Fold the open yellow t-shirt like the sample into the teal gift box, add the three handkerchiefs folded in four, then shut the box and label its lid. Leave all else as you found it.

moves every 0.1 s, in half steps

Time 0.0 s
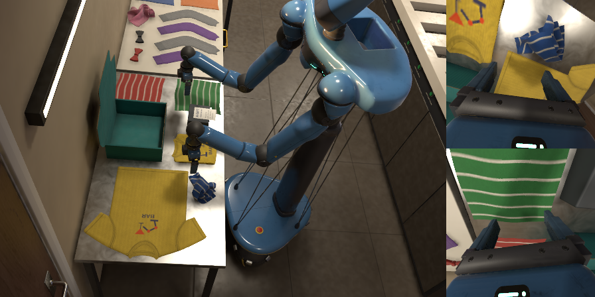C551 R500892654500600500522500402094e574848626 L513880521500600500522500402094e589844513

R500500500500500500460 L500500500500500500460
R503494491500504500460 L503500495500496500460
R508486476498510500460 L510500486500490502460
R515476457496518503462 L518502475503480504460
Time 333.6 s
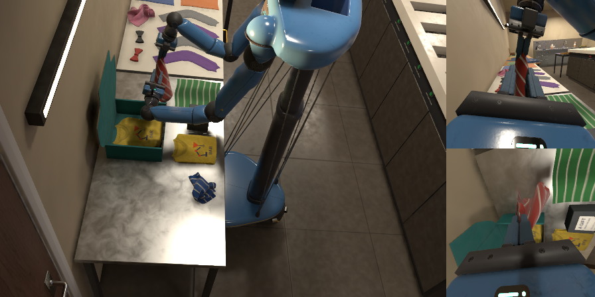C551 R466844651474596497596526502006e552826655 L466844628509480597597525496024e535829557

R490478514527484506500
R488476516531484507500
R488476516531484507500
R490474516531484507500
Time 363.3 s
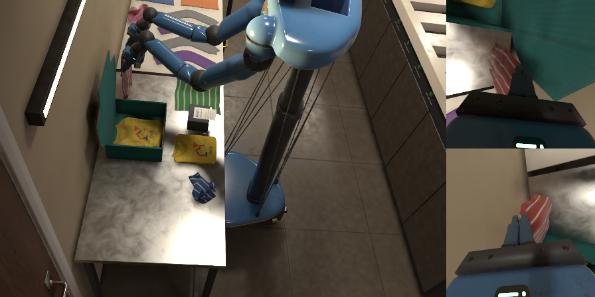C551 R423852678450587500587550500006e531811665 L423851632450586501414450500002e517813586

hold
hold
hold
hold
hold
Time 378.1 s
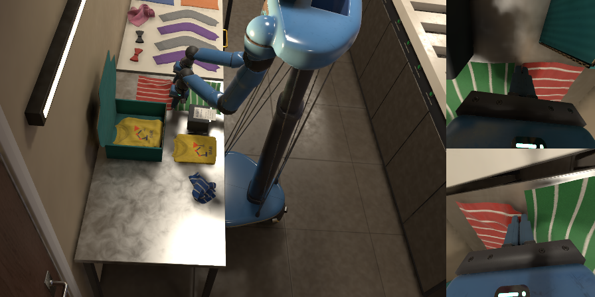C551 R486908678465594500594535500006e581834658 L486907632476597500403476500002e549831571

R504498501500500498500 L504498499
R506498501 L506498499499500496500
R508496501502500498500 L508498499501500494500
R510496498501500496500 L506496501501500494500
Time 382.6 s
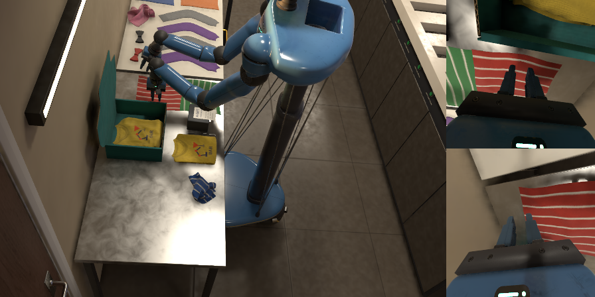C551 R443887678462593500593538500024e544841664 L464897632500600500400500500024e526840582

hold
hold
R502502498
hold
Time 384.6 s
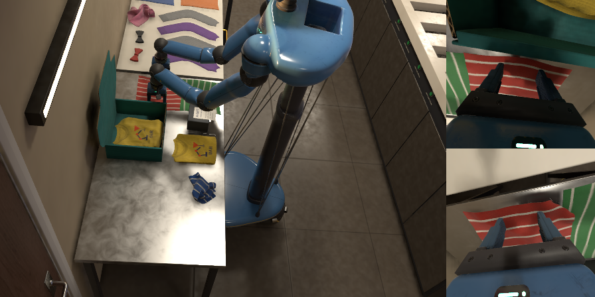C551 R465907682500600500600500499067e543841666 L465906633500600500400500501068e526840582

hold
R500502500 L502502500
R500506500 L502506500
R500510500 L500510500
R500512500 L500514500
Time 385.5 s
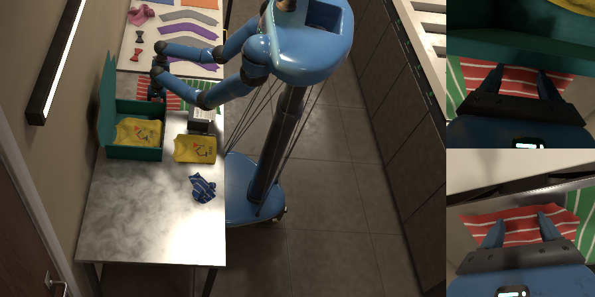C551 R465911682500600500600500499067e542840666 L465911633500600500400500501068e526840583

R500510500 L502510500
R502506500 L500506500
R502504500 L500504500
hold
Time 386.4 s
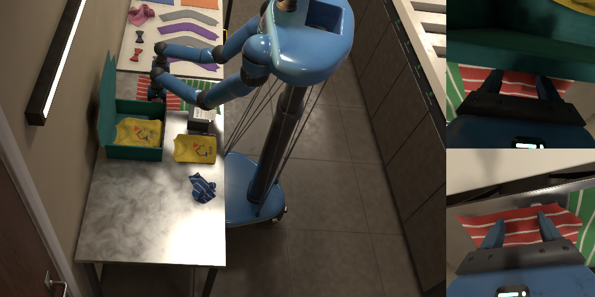C551 R465912682500600501600500499067e542840666 L465912633500600500400500501066e526840583

hold
R500504500500500500497 L500504498500500500497
hold
R500504500500500500497 L500504500500500500497
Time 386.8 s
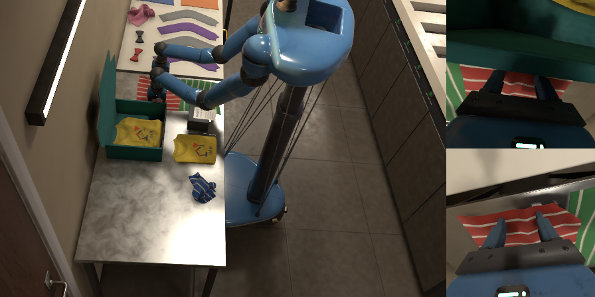C551 R465912682500600501600500499062e542840666 L465912633500600500400500501060e526840583

hold
R500504500500500500497 L500504500500500500497
hold
R500504500500500500497 L500504500500500500497
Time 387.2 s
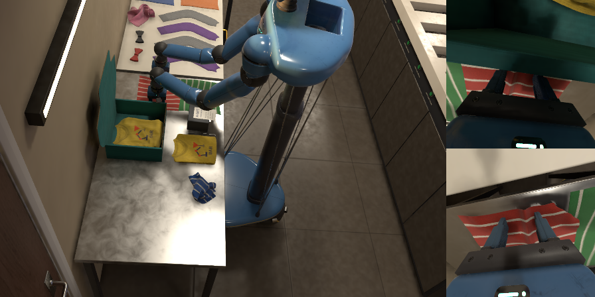C551 R465912682500600501600500499056e542840666 L465912633500600500400500501055e526839583

hold
R500504500500500500497 L500504500500500500497
hold
R500504500498500500497 L500504498500500500497
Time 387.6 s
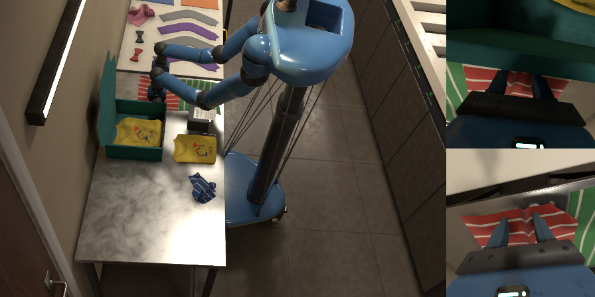C551 R465912682500600501600500499050e542840666 L465912633500600500400500501049e526839583

hold
R500504500500500500497 L500504500500500500497
hold
R500504500500500500497 L502504500500500500497
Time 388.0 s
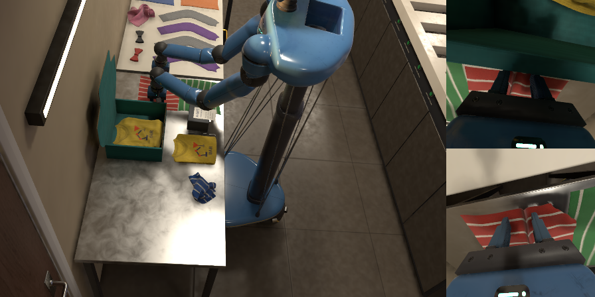C551 R465912682500600501600500499045e542840666 L465912633500600500400500501043e526839583

hold
R502504500500500500497 L500504500500500500497
hold
R500504500500500498497 L500504498500500500497
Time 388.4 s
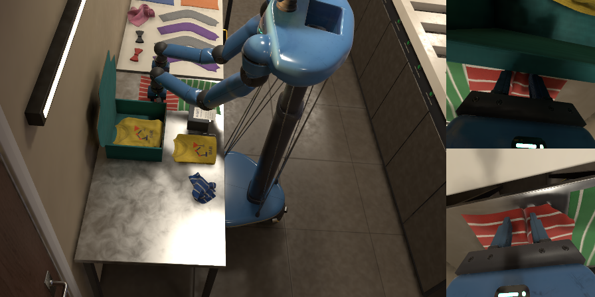C551 R465912682500600501600500499039e542840666 L465912633500600500400500501037e526840583

hold
R500504500500500500497 L500504500500500500497
hold
R502504500500500500497 L500504500500500500497
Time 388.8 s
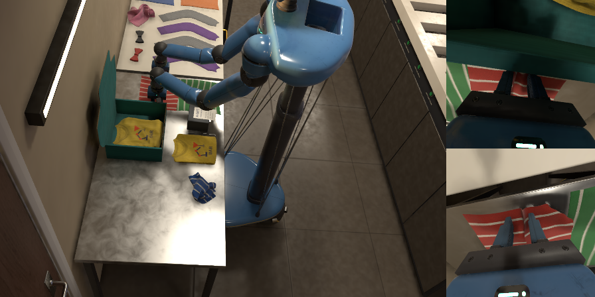C551 R465912682500600501600500499033e542840666 L465912633500600500400500501032e526840583

hold
R502504502500500500497 L500504500500500500497
hold
R500504500500500498497 L500504498500500500497
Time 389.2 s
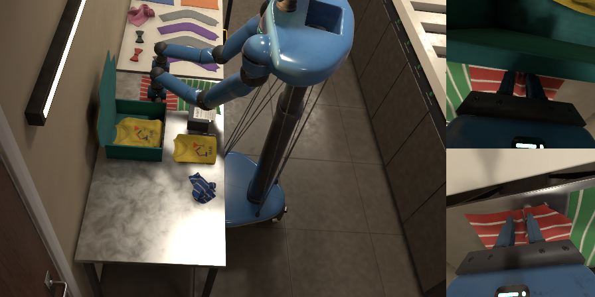C551 R465912682500600501600500499027e542840666 L465912633500600500400500501026e526840583

hold
R500504500500500500497 L500504500500500500497
hold
R502504500500500500497 L502504500500500500497
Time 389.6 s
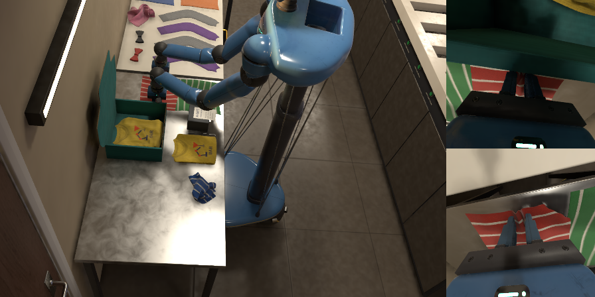C551 R465912682500600501600500499022e542840666 L465912633500600500400500501020e526840583

hold
R502504500498500498497 L500504498500500498497
hold
R500504500500500500497 L500504500500500500497
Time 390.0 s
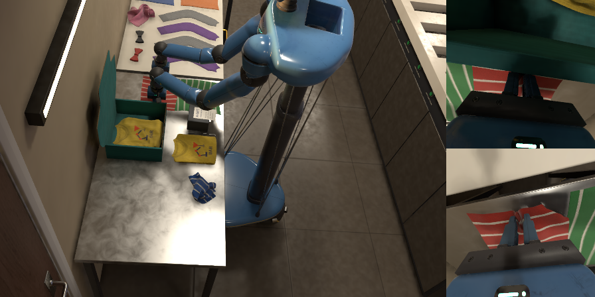C551 R465912682500600500600500499016e542840666 L465912633501600500400501501014e525839583

hold
R502504500500500500497 L502504500500500500497
hold
R500504502500500498497 L500504500500500500497
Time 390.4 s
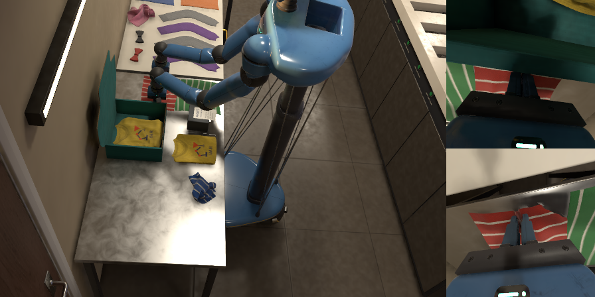C551 R465912682500600500600500499011e542840666 L465912633500600500400500501007e526840583

hold
R500504500500500500497
hold
hold
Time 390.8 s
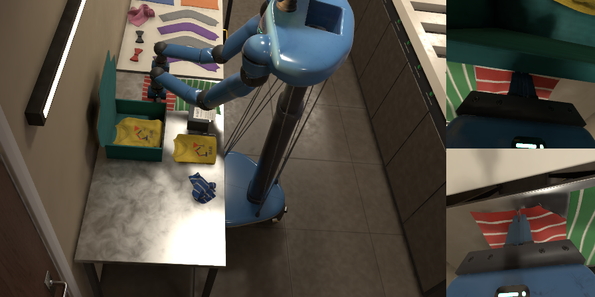C551 R465912682500600500600500499003e542840666 L465912633500600500400500501003e526840583

hold
hold
R502504500500500500506
hold
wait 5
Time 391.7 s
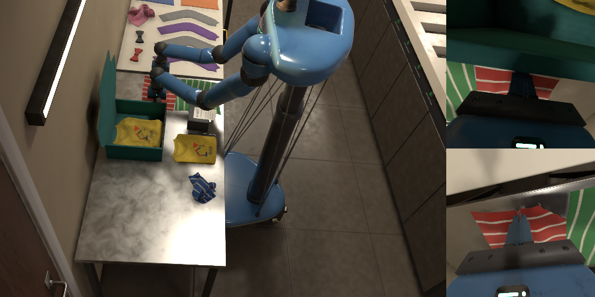C551 R465912682500600500600500499003e542840666 L465912633500600500400500501003e526840583

R500504502500500498540 L502504498500500500540
R500504502500500498540 L502504498500500500540
R502504500500500500540 L500504498500500498540
R502504500500500500540 L500504500500500498540
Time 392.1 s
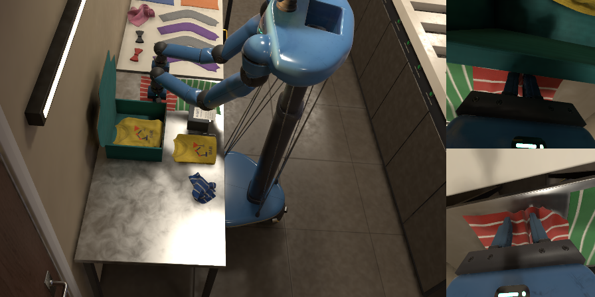C551 R465912682500600500600500499045e542840666 L465912633500600501400500501022e526840583

R500504500500500500527 L500504500500500500540
L500504500500500500536
hold
hold
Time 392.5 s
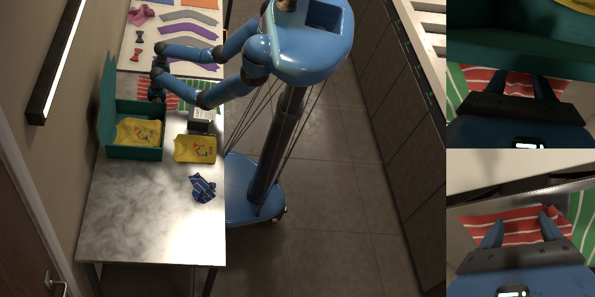C551 R465912682500600501600500499071e542840666 L465912633500600501400500501061e525839583

hold
hold
hold
hold
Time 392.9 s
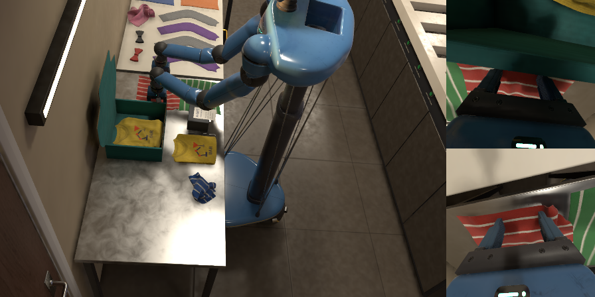C551 R465912682500600501600500499071e542840666 L465912633500600501400500501072e525839583

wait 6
R500500500 L500500498
R498498500 L498496498
R496492501 L496492501
R496486499 L496486501
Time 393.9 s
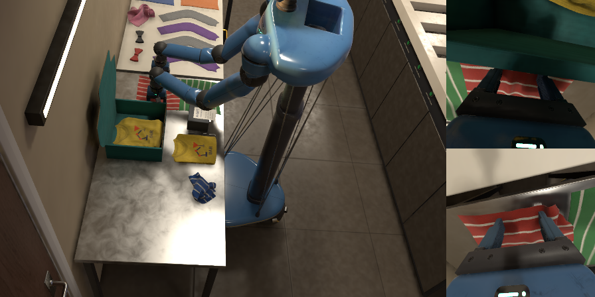C551 R465912682500600500600500499072e542840666 L464912633501600500400501501073e525839583

R496486499 L496486501
R498490500 L498490500
R498494500
hold
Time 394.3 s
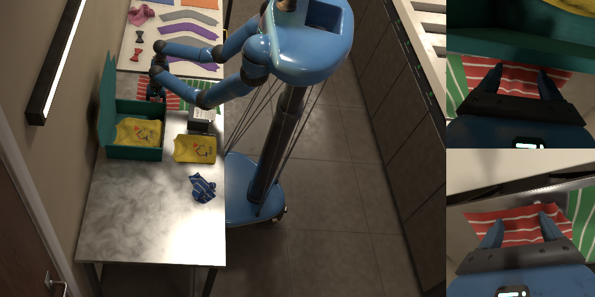C551 R464910682500600500600500499072e541839666 L464910633500600501400500501073e525839583

L500500500
hold
R502500500500500500470 L500498500500500500470
L500500500
hold
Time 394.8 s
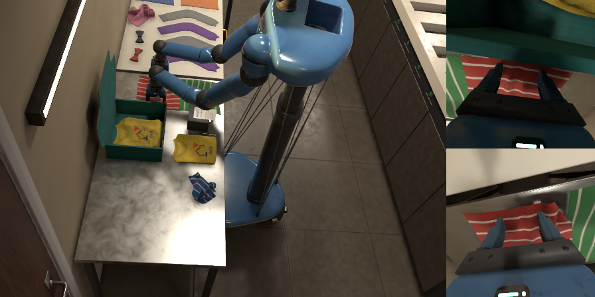C551 R464910682500600500600500499060e541839666 L464910633501600500400501501073e525839583

R500500500
hold
hold
hold
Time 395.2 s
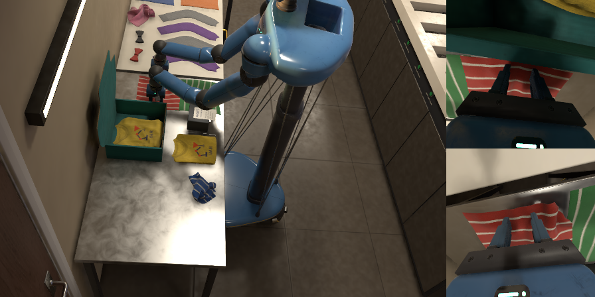C551 R464910682500600500600500499042e541839666 L463910633501600500400501501043e525839583

hold
R500500500
L500502500
R500502500
L500502500
R500502500
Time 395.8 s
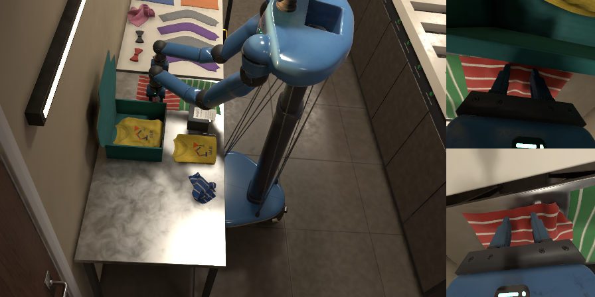C551 R464910682500600500600500499042e541839666 L463910633501600500400501501043e525839583

hold
hold
hold
R500502500 L502502500
R500504500 L502506500
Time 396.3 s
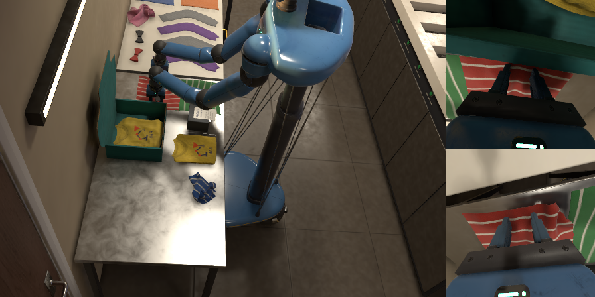C551 R464911682500600500600500499042e541839666 L463910633500600501400500501043e525839583

R502508500 L500510498
R502510500 L500510500
R500510500 L500508500
R500506500 L500506500
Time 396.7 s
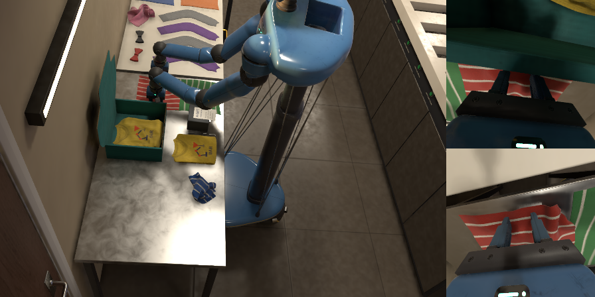C551 R464912682500600500600500499042e541839666 L463912633500600500400500501042e524839583

hold
hold
hold
R500504500500500500497 L502504500500500500497
hold
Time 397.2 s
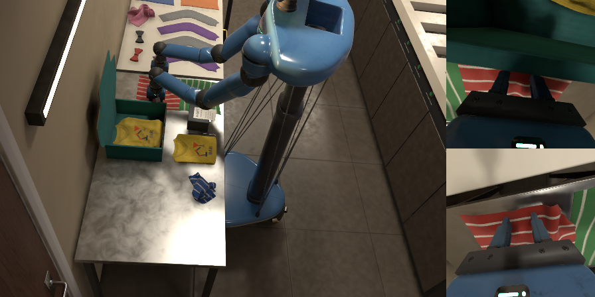C551 R464912682500600501600500499042e541839666 L464912633500600501400500501042e525839583

hold
hold
R500504500500500498497 L500504500500500500497
hold
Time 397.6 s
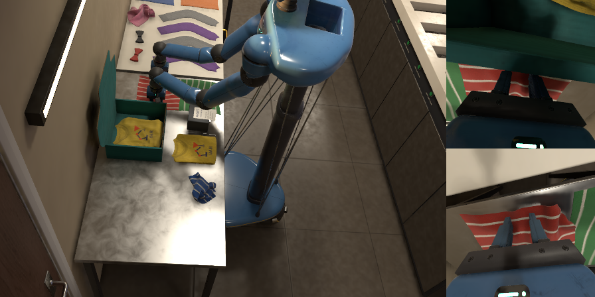C551 R464912682500600501600500499036e540839666 L464912633500600501400500501037e525839583

R500504500500500500497 L500504498500500500497
hold
R502504500500500500497 L500504500500500500497
hold
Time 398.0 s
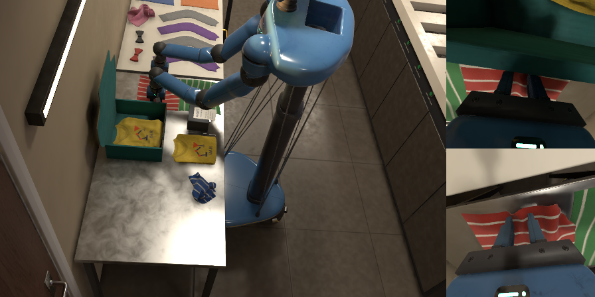C551 R464912682500600501600500499030e541839666 L463912633500600501400500501031e525839583

R502504500500500500497 L500504500500500500497
hold
R502504500500500498497 L500504498500500500497
hold
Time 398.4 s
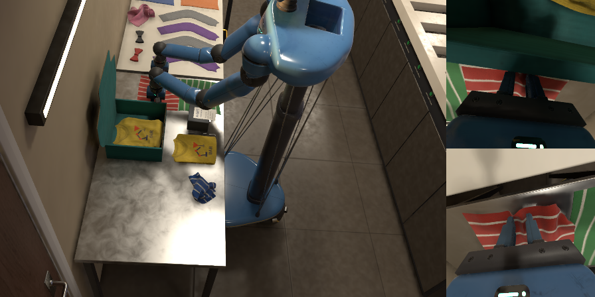C551 R464912682500600501600500499025e541839666 L463912633500600501400500501025e525839583

R500504500500500500497 L500504500500500500497
hold
R502504500498500500497 L502504500500500500497
hold
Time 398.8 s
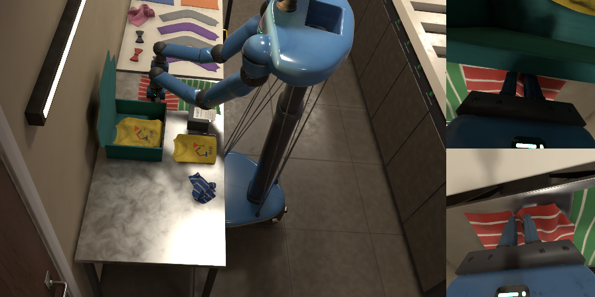C551 R464912682500600500600500499019e541839666 L463912633500600501400500501020e525839583

R500504500500500498497 L500504498500500498497
hold
R500504500500500500497 L500504500500500500497
hold
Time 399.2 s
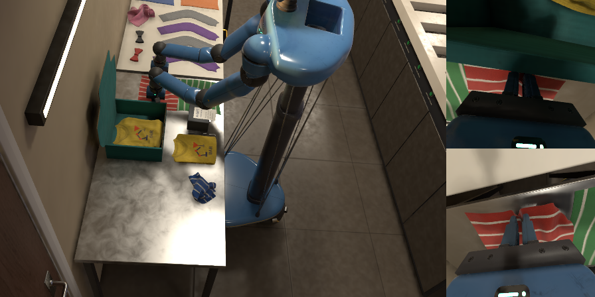C551 R464912682500600500600500499013e540839666 L463912633500600501400500501014e524839583

R502504500500500500497 L502504500498500500497
hold
R502504500500500500497 L502504498500500500497
hold
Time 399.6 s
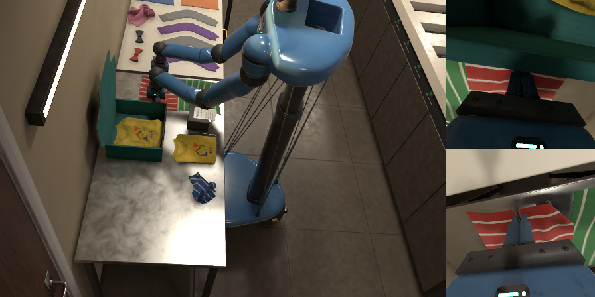C551 R464912682500600501600500499005e541839666 L463912633500600500400500501007e525839583

R502504500500500498497 L502504498500500498497
hold
L500504500500500500500
hold
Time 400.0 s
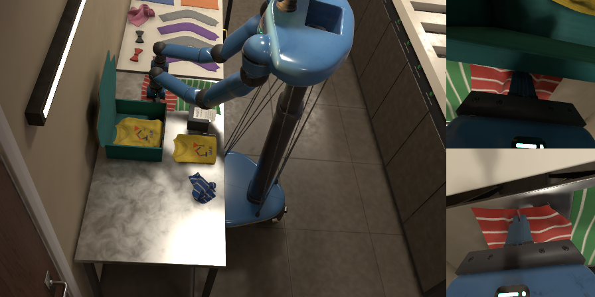C551 R464912682500600501600500499002e541839666 L464912633500600500400500501002e524839583

hold
R500504500500500500506
L500504498
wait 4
R500492500500498500492 L500492498500500500497
R500476500 L500476498
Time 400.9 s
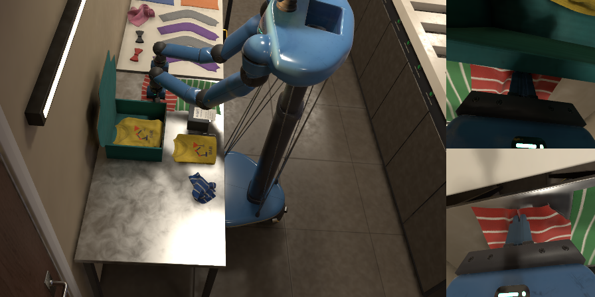C551 R464912682500600501600500499002e541839666 L464912632500600500400500501002e525839583

R500456500 L500456500
R502442500 L502442500
R502438500 L502438500
R500438500498500502500 L500438500498500502500
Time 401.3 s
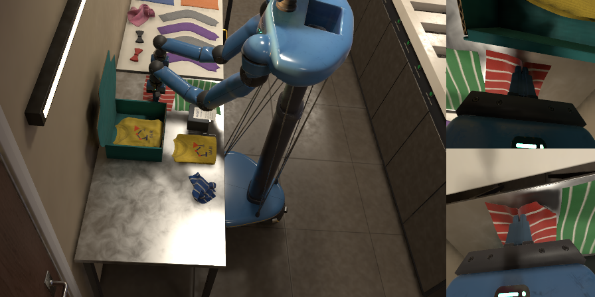C551 R464900682500600501600500499002e542840666 L463900633500600501400500501002e526840582

R498438500499500504500 L500438498499500504500
R498438502499500506500 L500438498499498506500
R498438502501500508500 L498438498499498508500
R498438500502500510500 L498438498500500510500
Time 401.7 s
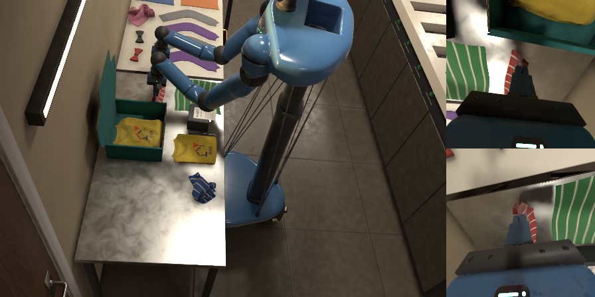C551 R463887682495600500600505499002e544841666 L463886632495600500400495500002e527841582

R495436497500500512500 L497438496500500512500
R493436493500500516500 L495436493500500516500
R490434487501500518500 L492432485501500518500
R488432478499498518500 L488432478499500518500
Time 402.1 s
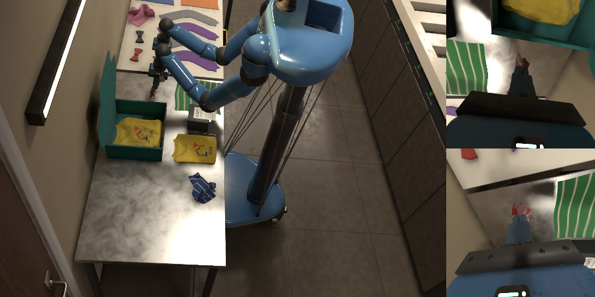C551 R462872681483599501599517499002e545842665 L462872631483599501401483500002e529842581

R485436472499498520500 L485436470499500520500
R483446468501500520500 L483446466499500520500
R484460464500500516500 L485462466499498516500
R486474464500500514500 L484476464498498514500
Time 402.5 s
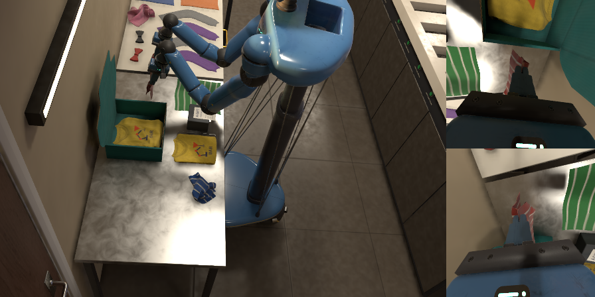C551 R459860674469595501595531500002e546843663 L459860624469595500405469500002e531843579

R486486460500500510500 L486486460500500510500
R487492455 L487490453
R486492450500500502500 L486492448500500502500
R485492444500500502500 L485494444
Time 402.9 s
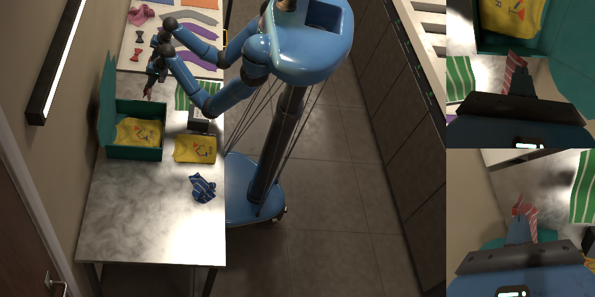C551 R456858664465594500594535500002e545842659 L455857614465594501406465500002e532845574

R485494440501500504500 L485494440498500502500
R484494436 L484494436498500502500
R484494434498500502500 L483494432
R481494432498500502500 L481496432501500504500
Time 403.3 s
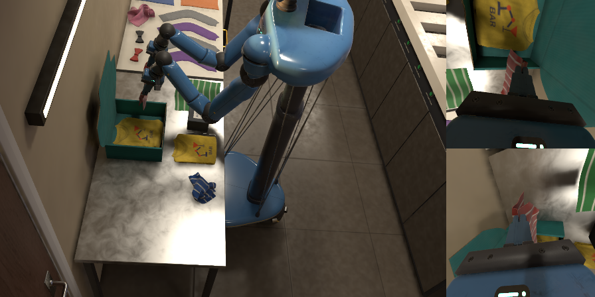C551 R452856650463593500593537500002e543841653 L452856600464593500407464500002e532847569

R481496432501500504500 L481496432
R479496432 L481496432498498502500
R480498434500500502500 L479496432498498502500
R478498437498500502500 L478498437499500504500
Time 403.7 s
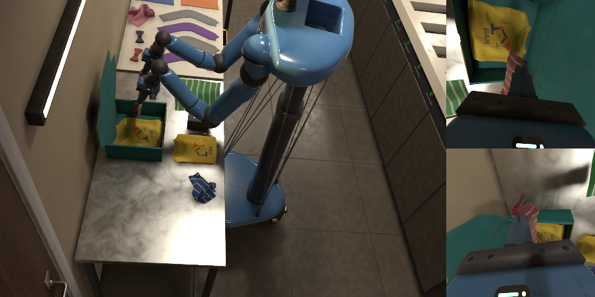C551 R448856635461592501592539500002e540839647 L448856585462592500408462500002e532848563

R479498441499500504500 L477498441
R477498445 L477500443
R476502447 L475502445500500502500
R472506448 L472506448
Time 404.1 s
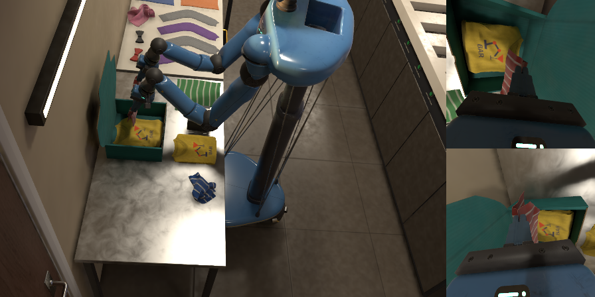C551 R442856622460592500592540500002e536835641 L442856572460592501408460500002e530848558

R468514448 L467514446
R463522447 L463522447
R462530451 L462530451
R463534457 L461534456
